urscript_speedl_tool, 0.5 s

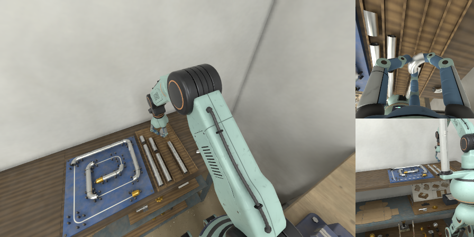R -98 652 527, 1 100 3, 98 -1 18, 25, tips 0 -18 146, 19 11 147, -19 10 147. Base. Camera 1528, 0 71 70, 100 0 0

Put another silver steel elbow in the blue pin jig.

speedl(in_tool([-0.156, -0.174, -0.005, -0.01, 0.01, -0.48]), a=5)
rq_move(236)
set_thumb([0.000, 0.000, 0.000])
set_index([0.000, 0.000, 0.000])
set_middle([0.000, 0.000, 0.000])
set_base([0.000, 0.000, 0.000])
